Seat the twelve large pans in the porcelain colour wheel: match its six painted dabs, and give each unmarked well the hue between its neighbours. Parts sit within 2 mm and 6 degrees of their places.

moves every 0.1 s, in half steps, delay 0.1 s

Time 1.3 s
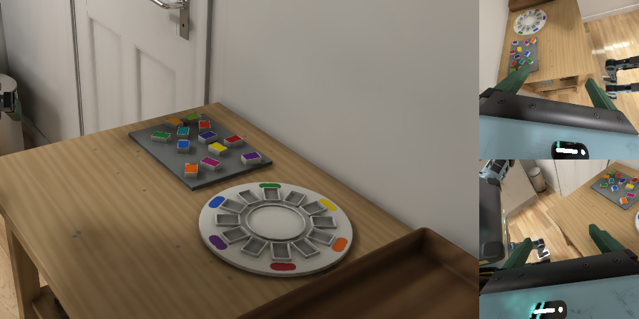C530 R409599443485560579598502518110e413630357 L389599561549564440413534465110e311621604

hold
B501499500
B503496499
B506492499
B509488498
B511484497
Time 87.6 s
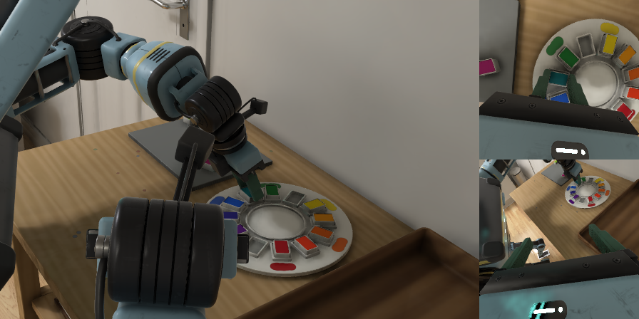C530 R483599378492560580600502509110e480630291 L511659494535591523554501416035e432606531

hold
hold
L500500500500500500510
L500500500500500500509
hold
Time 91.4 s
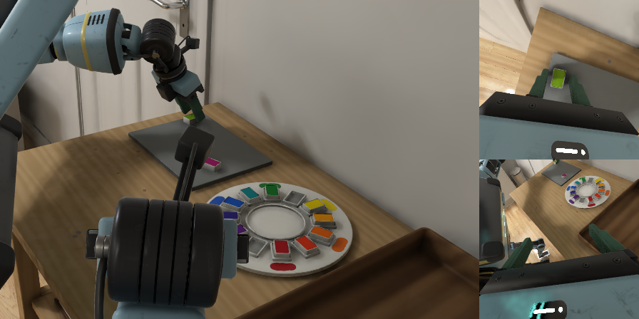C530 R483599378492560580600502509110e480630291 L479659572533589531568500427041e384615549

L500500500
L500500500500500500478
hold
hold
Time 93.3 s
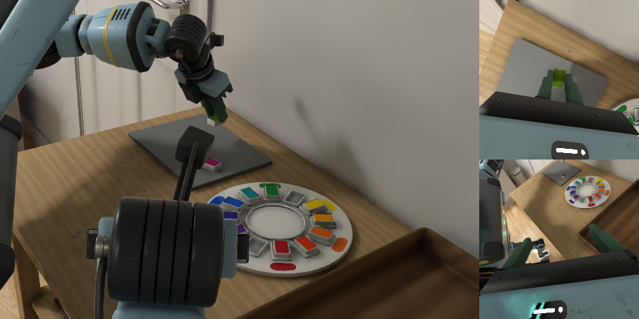C530 R483599378492560580600502509110e480630291 L494649550530589534575500434023e401609546

L557496418500490500500
L557500418500490500500
L557502418500490500500
L557504418500490500500e576488453
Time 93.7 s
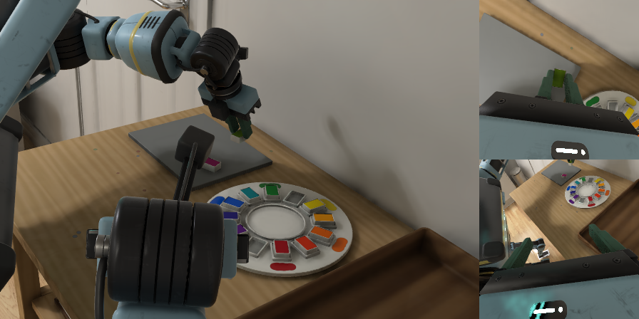C530 R483599378492560580600502509110e480630291 L507648531527589536580500440023e418605539

L557506418500490500500e575484446
L557506418501490498500
L557510418501490498500
L556514420498490499500
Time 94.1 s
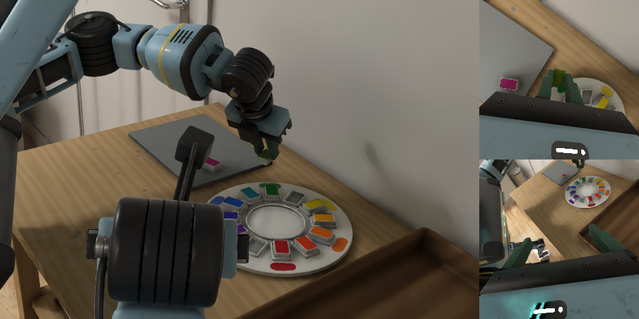C530 R483599378492560580600502509110e480630291 L520650513524589539585500447023e435602527

L550516428498490499500
L541516440501492498500
L531516457500494500500
L521514472500496500500
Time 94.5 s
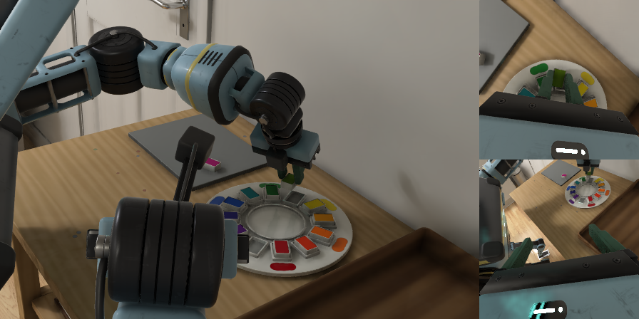C530 R483599378492560580600502509110e480630291 L530653498521589540588500453023e448604513

L511508485
hold
hold
hold
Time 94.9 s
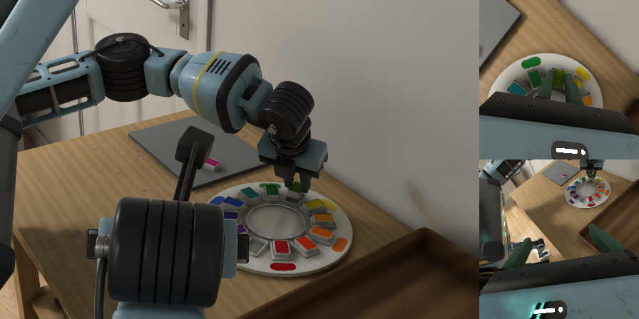C530 R483599378492560580600502509110e480630291 L532655496521589540589500454023e452605509

hold
L499506502
L497512501
L497516501
L500514500
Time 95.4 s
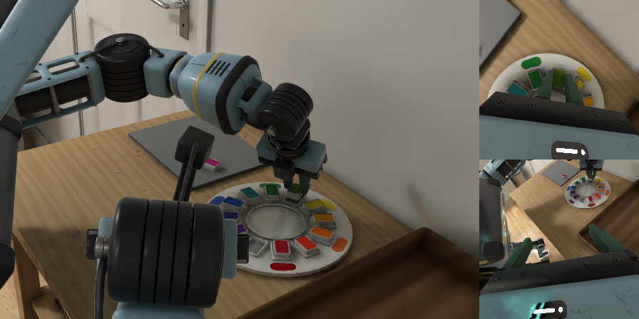C530 R483599378492560580600502509110e480630291 L532656496521589540589500454023e452606509

L500512500
L500510500
hold
hold
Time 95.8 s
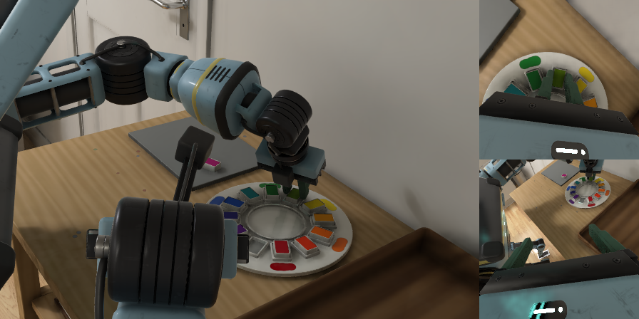C530 R483599378492560580600502509110e480630291 L532659496521589540589500454023e452607509

L500502500500500500510
L500502500500500500507
hold
hold
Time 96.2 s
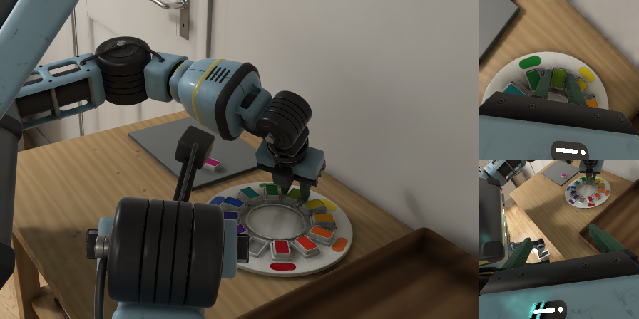C530 R483599378492560580600502509110e480630291 L532659496521589540589500454030e452607509

L500498500
L500486500
L497472501
L485466509
L469466519499502502506
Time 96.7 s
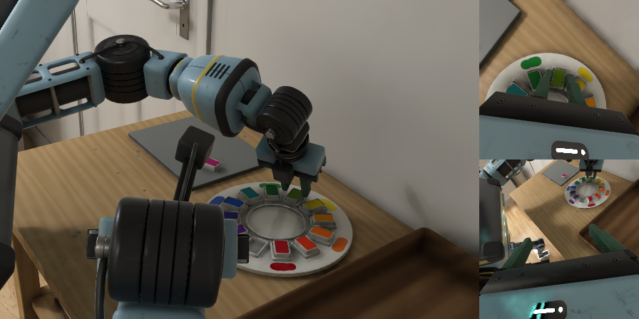C530 R484599378492560580600502509110e480630291 L531656496521589540589500454030e451606510

L449468534499504502500
L432472544497504501507
L421482552497504501500e430486571
L416490554497506503506e422490570
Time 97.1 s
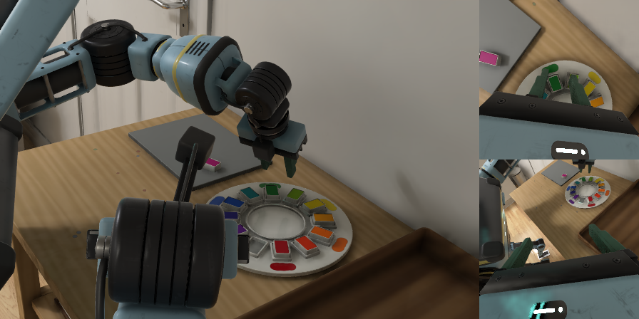C530 R484599378492560580600502509110e480630291 L521649503522590539588500452041e442602520

L413500555497506503500
L416506554497504503505
L425514549499504502500
L437520542499504502500
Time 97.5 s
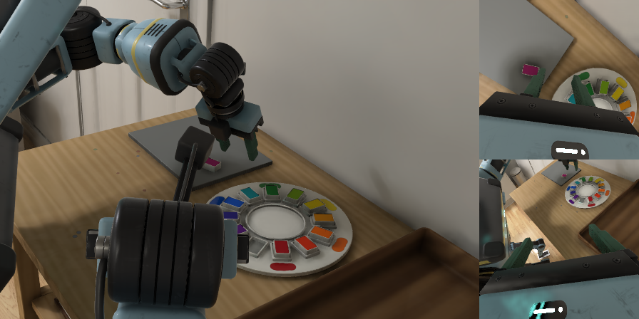C530 R483599378492560580600502509110e480630291 L502648515522591536586499449052e424602535

L456522528
L472518518499502502500
L486512507
hold
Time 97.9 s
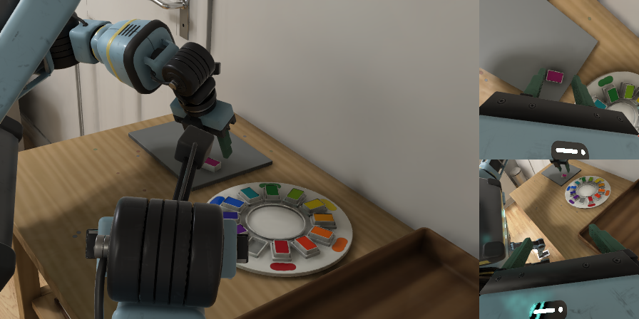C530 R483599378492560580600502509110e480630291 L492652522523591535584500446052e413606541

hold
L502500501
L502502501
L500510500
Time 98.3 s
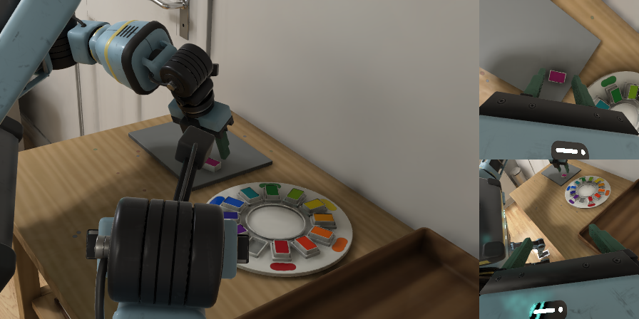C530 R483599378492560580600502509110e480630291 L491653522522591535584500446052e413606542

L500520500
L500524500
L500524500
L500516500
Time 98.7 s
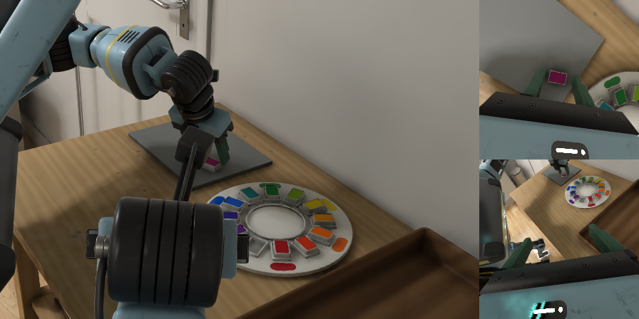C530 R483599378492560580600502509110e480630291 L491657522522591535584500446052e413608542

L500508500
hold
hold
L500500500500500500479
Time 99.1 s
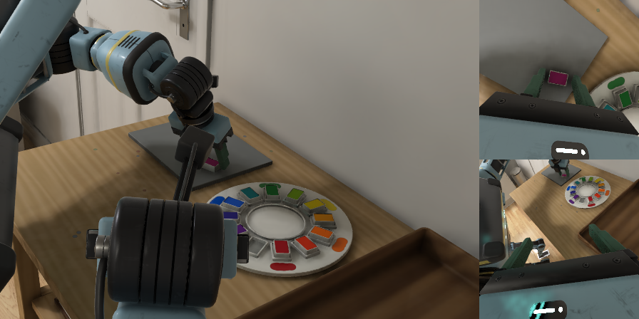C530 R483599378492560580600502509110e480630291 L491659522522591535584500446052e413609542

hold
hold
hold
hold
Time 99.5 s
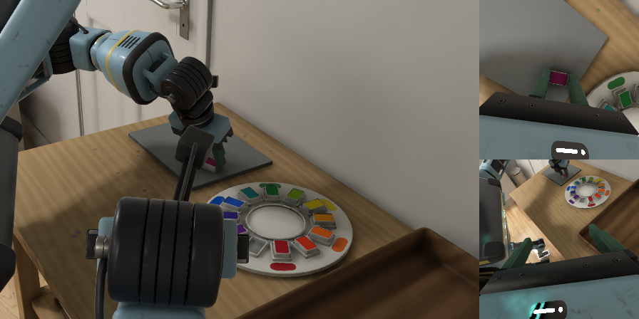C530 R483599378492560580600502509110e480630291 L491659522522591535584500446035e413609542

hold
L500486500500500500495e498490499
L501472498e499480497
L504470491500508500500e502484496
L507476479500518500500
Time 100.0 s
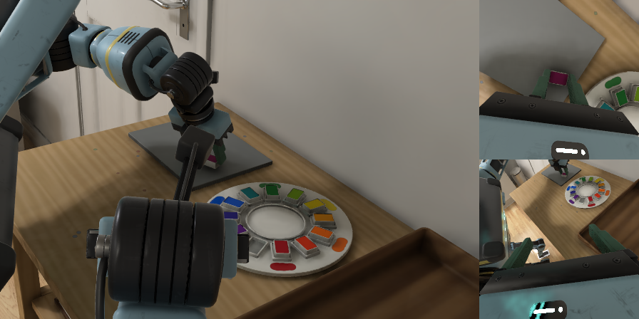C530 R483599378492560580600502509110e480630291 L491656522522591535584500446035e413606542

L511480466500526500500
L518480456500530500500
L520484447500534500500
L519488445500536500500
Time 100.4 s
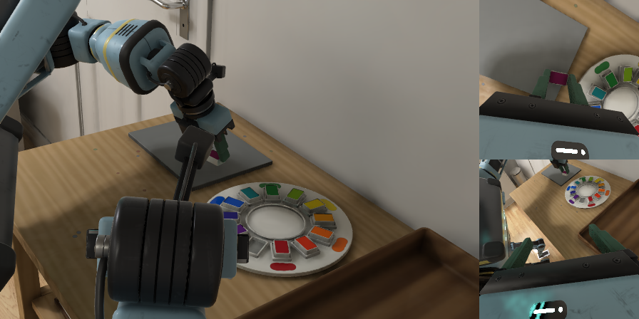C530 R483599378492560580600502509110e480630291 L495651513529591529571500430035e415604540

L519490443500536500500
L519492443500536500500
L520494441500536500500e521490488
L520496441500538500500e518490489
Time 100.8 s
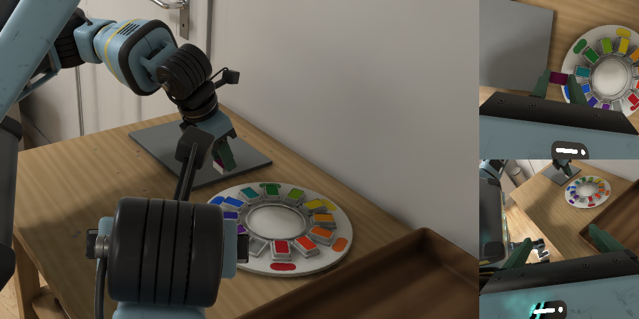C530 R483599378492560580600502509110e480630291 L498649502535591522552500415035e419604538

L519498443498538499500
L519502443498536499500
L522500442500536500500
L519504443500536500500
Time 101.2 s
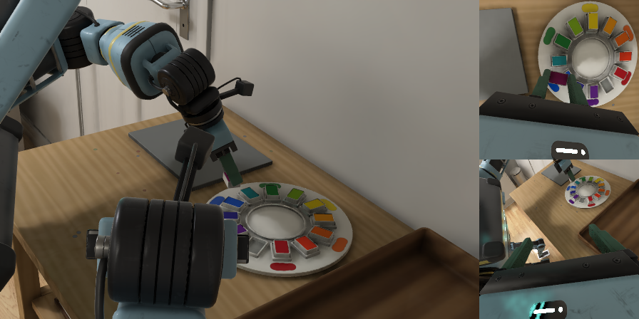C530 R483599378492560580600502509110e480630291 L503648489540591510525500403035e424603535

L518504442500536500500
L518504442500536500500
L518508442500536500500e526500481
L518510442500536500500e527500479
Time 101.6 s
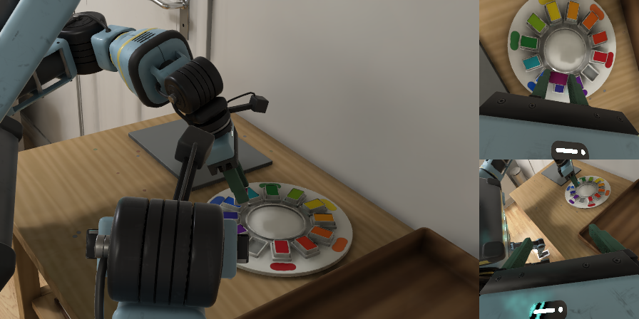C530 R483599378492560580600502509110e480630291 L507649476541591499498500400035e430604531

L519510443500536500500
L518514447498534499500
L515516452499532497500
L512514459501528498500
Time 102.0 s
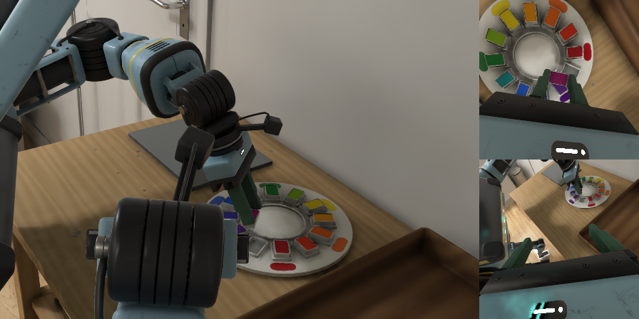C530 R483599378492560580600502509110e480630291 L511652464539591488471500404035e437605527

L508512468500520500500
L505512480500514500500
L502508492500508500500
L501502498
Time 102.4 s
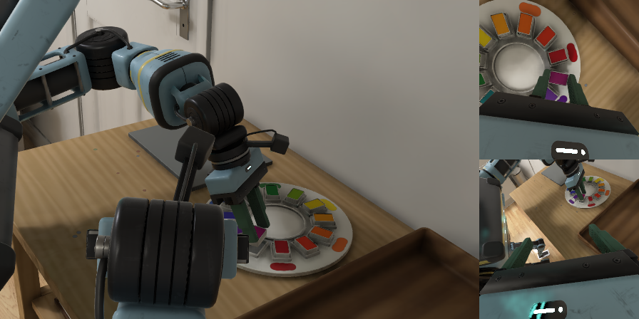C530 R483599378492560580600502509110e480630291 L513655457537591482455500411035e440608524

hold
hold
L499506502
L497512501
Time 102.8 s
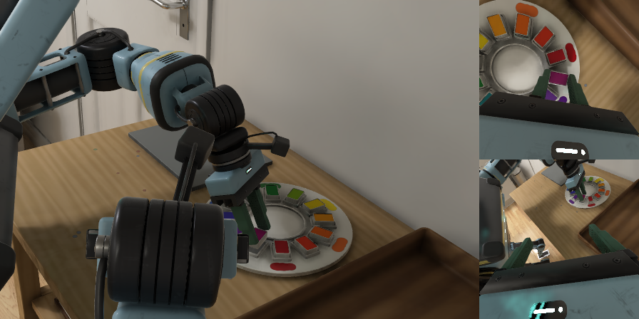C530 R483599378492560580600502509110e480630291 L513655456537591481454500411035e440608524

L497514501
L499512502
L500512500
L500510500
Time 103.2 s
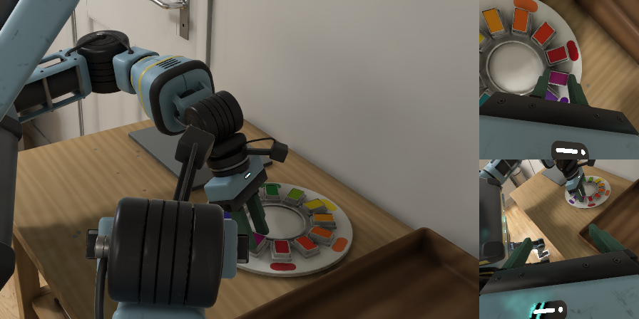C530 R483599378492560580600502509110e480630291 L513658457537591481454500411035e440609524

hold
L500502500
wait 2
L500502500500500500510
L500502500500500500509
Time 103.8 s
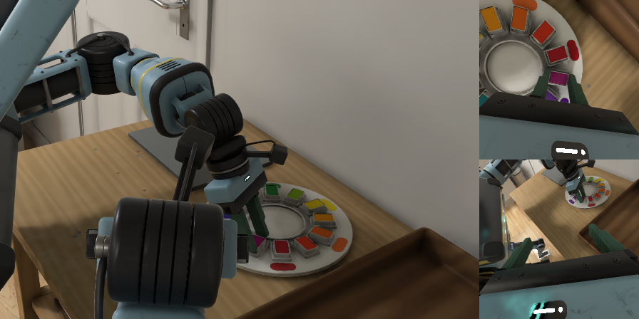C530 R483599378492560580600502509110e480630291 L513659457537591481454500411042e440610524

hold
hold
L500492500
L500480500
L496466500500496500500e496476500
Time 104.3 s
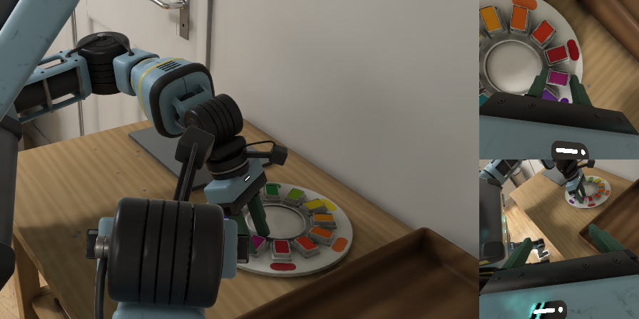C530 R483599378492560580600502509110e480630291 L513658457537591481454500411044e440610524

L488456503498490499500
L477448507499484497517
L464440512499478497500
L451434515499474497529
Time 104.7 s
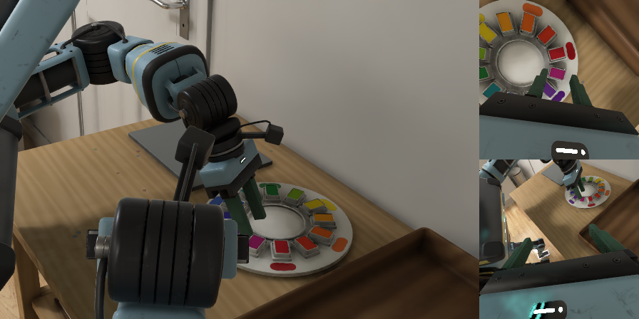C530 R483599378492560580600502509110e480630291 L510649457539591483461500408048e438604525

L442434517498472495500
L439440518498474495518
L442450517499476497500e461466517
L449466514500482500519e468472512
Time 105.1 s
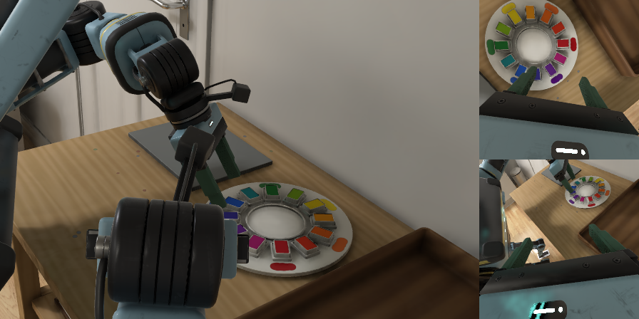C530 R483599378492560580600502509110e480630291 L496634462546588492482500402093e428595530

L463480509500488500500
L477490507500492500500
hold
hold
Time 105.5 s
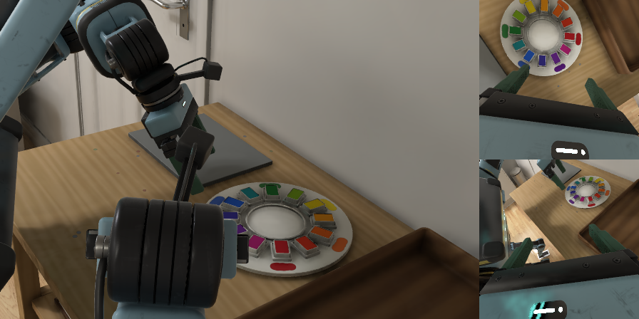C530 R483599378492560580600502509110e480630291 L489630464547588496491500400110e425593532

hold
hold
hold
hold
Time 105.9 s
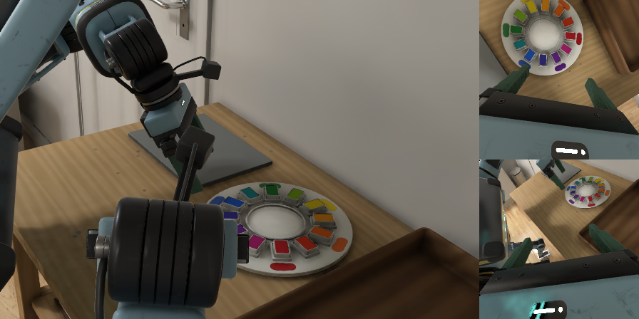C530 R483599378492560580600502509110e480630291 L489630464547588496491500400110e425593532

hold
hold
hold
hold
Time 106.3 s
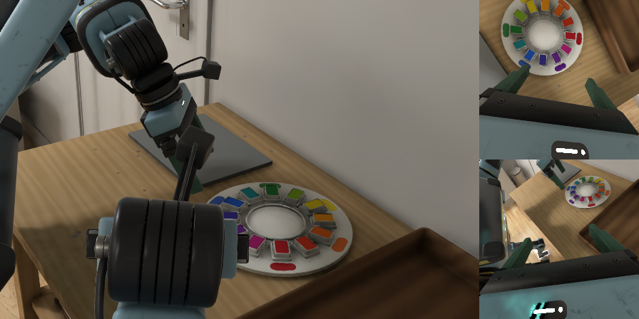C530 R483599378492560580600502509110e480630291 L489630464547588496491500400110e425593532

done
